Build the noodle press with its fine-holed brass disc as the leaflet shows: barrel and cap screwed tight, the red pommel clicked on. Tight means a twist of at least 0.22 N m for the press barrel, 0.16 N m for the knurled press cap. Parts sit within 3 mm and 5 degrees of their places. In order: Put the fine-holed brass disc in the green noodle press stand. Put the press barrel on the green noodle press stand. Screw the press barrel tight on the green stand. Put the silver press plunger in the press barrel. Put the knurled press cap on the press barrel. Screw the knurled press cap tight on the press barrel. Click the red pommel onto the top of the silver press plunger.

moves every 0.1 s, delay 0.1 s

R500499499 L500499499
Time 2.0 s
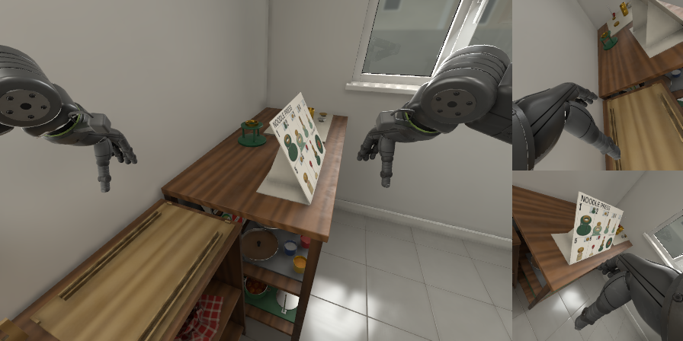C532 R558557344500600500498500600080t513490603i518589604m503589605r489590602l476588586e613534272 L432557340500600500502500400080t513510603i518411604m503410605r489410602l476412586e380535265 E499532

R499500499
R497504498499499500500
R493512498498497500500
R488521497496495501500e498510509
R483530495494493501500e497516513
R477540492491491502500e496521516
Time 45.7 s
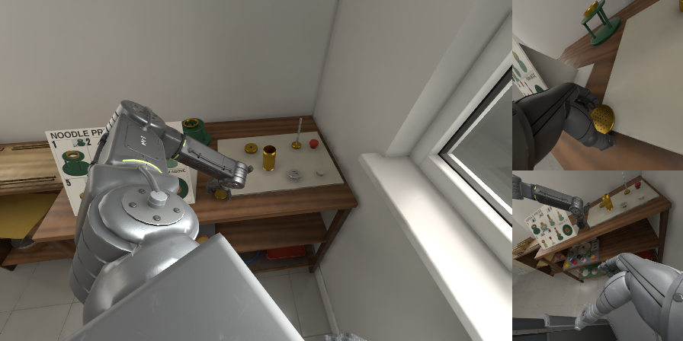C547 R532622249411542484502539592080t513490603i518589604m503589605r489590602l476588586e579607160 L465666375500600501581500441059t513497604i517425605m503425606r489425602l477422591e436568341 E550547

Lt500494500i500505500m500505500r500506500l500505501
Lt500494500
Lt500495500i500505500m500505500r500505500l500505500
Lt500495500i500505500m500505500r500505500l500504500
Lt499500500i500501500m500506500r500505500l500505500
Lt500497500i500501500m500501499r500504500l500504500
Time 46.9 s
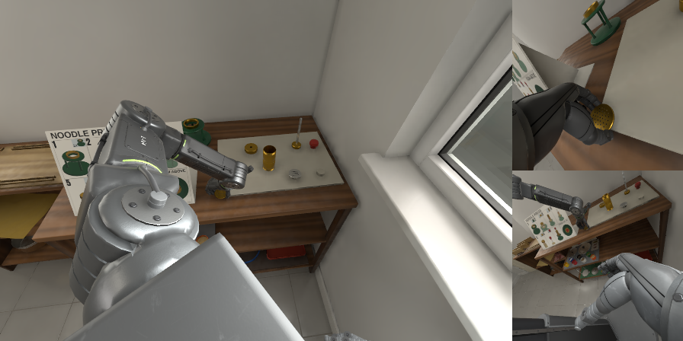C547 R532622249411542484502539592080t513490603i518589604m503589605r489590602l476588586e579607160 L465666375500600501581500441045t513489604i518431605m503431605r490437602l477435592e436568341 E550547

hold
L500496499500501500500
L500493499500503500500
L500486499500507500500
L500481500500511500500
L500474505500515500500
L501469510500518500500
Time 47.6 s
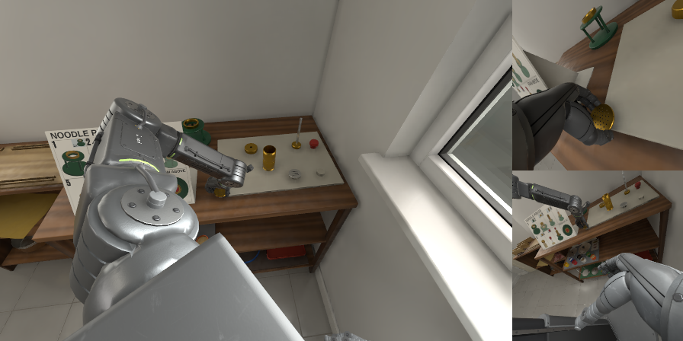C547 R532622249411542484502539592080t513490603i518589604m503589605r489590602l476588586e578607160 L465662375500600500577500436045t513489604i518431605m503431605r490437602l477436592e433566341 E550547

L502465515500521500500
L503464519500523500500
L503465522500524500500
L503465524500525500500
L503466523500524500500
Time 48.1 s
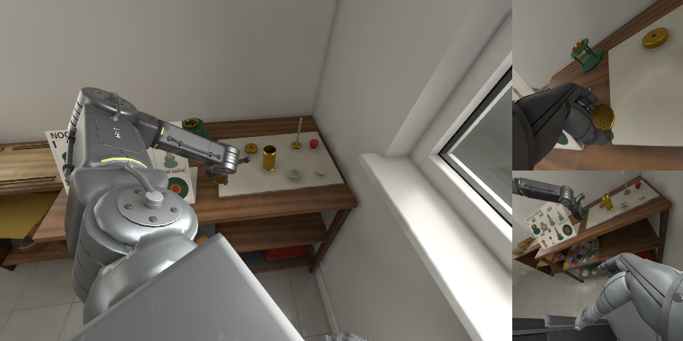C547 R532622249411542484502539592080t513490603i518589604m503589605r489590602l476588586e579607160 L466651381500600500558500419045t513489604i518431605m503431605r490437602l477436592e425558337 E550547

L503467522501522500500
L502472519501519500500
L502477515501516500500
L501483511500512500500
L501488507500508500500
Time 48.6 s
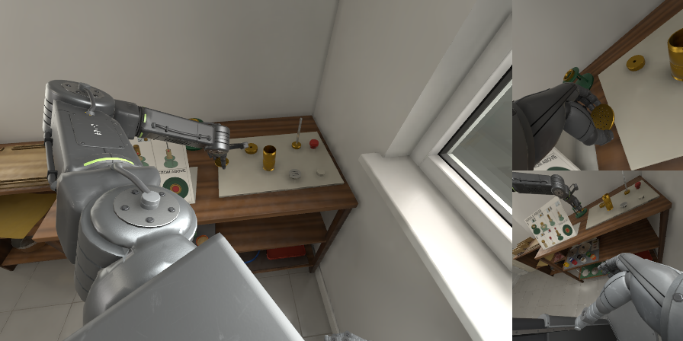C547 R532622249411542484502539592080t513490603i518589604m503589605r489590602l476588586e579607160 L468638391500600500528500404045t513489604i518431605m503431605r490437602l477436592e420553333 E550547

L500493504
L500496501
hold
hold
hold
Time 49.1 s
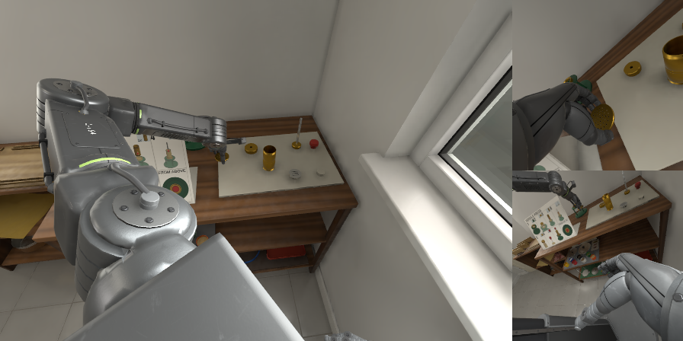C547 R532622249411542484502539592080t513490603i518589604m503589605r489590602l476588586e579607160 L468635393500600499521500402045t513489604i518431605m503431605r490437602l477436592e419552332 E550547

B502503500
B507511500
B514522499
B521533499
B527542499
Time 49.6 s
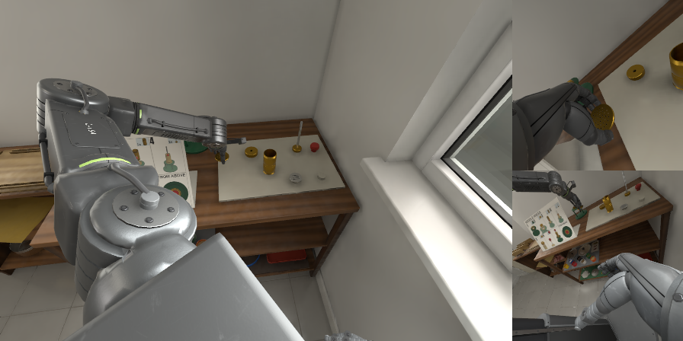C547 R532622250411542484502538593080t513490603i518589604m503589605r489590602l476588586e579608160 L468634394500600500521500402045t513489604i518431605m503431605r490437602l477436592e419552333 E550547

B530548499
B532551498
Lt499487498i499509499m502505499 B533550498
B531547499
B527542499
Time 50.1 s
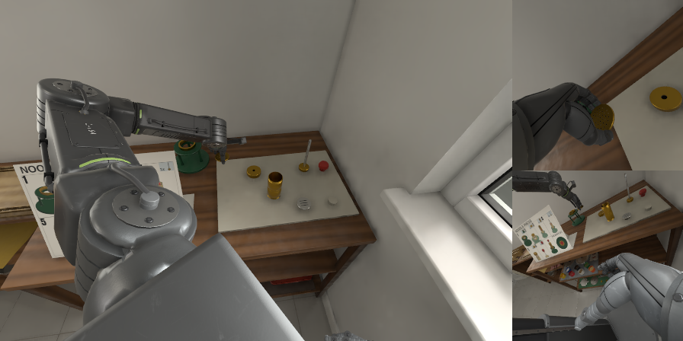C547 R533622249411543484502539592080t513490603i518589604m503589605r489590602l476588586e579607156 L468635393500600499521499402045t513489604i518431605m504431605r490437602l477436592e420552329 E550547

B522534499
B515524499
Lt502486499 B508513499
hold
hold
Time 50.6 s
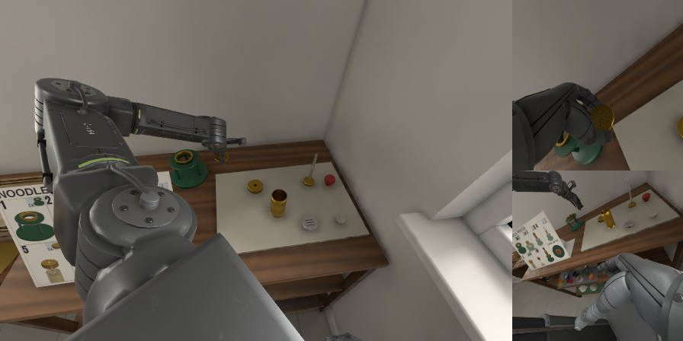C547 R532622247411542484502539592080t513490603i518589604m503589605r489590602l476588586e579607157 L468635391500600499521499402045t512489604i518431605m504431605r490437602l477436592e419552330 E550547

hold
hold
hold
hold
hold
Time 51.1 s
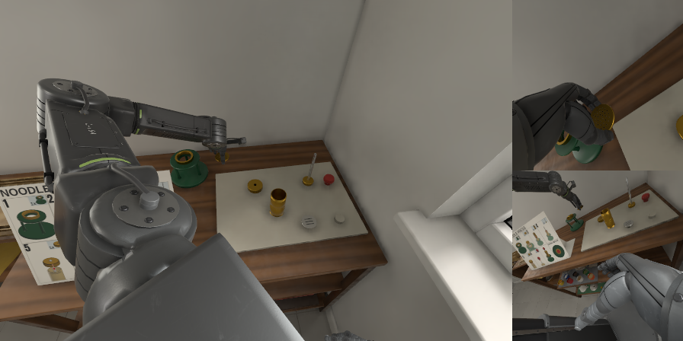C547 R532622249411542484502539592080t513490603i518589604m503589605r489590602l476588586e579607160 L468635393500600499521499402045t513489605i518431605m504431605r490437602l477436592e419552332 E550547

hold
hold
hold
hold
L496499500
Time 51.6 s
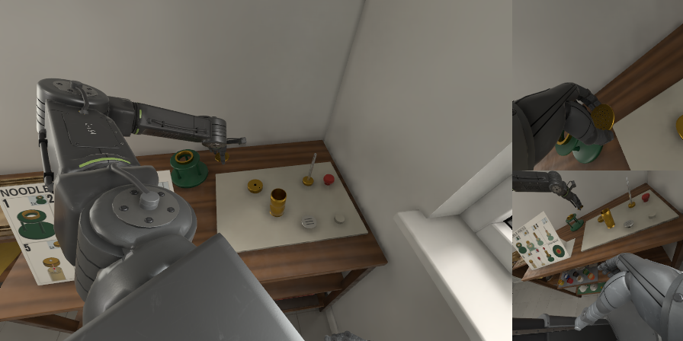C547 R532622249411542484502539592080t513490603i518589604m503589605r489590602l476588586e579607160 L468635393500600500521500402045t513489605i518431605m504431605r490437602l477436592e419552333 E550547

L491498500
L483498502t502486498m499505500
L475498504
L465498507
L457498509
